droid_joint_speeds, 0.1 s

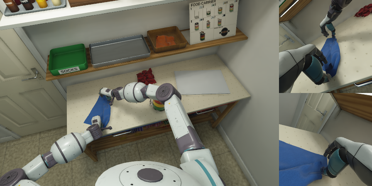R joints 100 9 -125 61 33 -9 77, 901 126 861, 23 18 -96, 74 60 29, 44, tips 21 26 153, 30 90 154, 6 90 154. L joints 73 55 -87 117 19 -68 84, 645 207 859, 9 1 -100, -99 -12 -9, 43, tips 21 -26 153, 30 -90 155, 5 -90 155. Torso joints 530. Base. Camera 49 21 2036, 56 -14 -81, -27 -96 -2

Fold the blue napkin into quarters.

[0.14, 0.21, 0.11, 0.67, -0.17, -0.79, 0.39, 0.56, 0.000, 0.000, 0.000, 0.000, 0.000, 0.000, 0.000, 0.000, 0.000, 0.15, 0.29, -0.01, 0.02, 0.28, 0.53, -0.54, 0.56, 0.000, 0.000, 0.000, 0.000, 0.000, 0.000, 0.000, 0.000, 0.000, 0.002, 0.000, 0.000, 0.00]
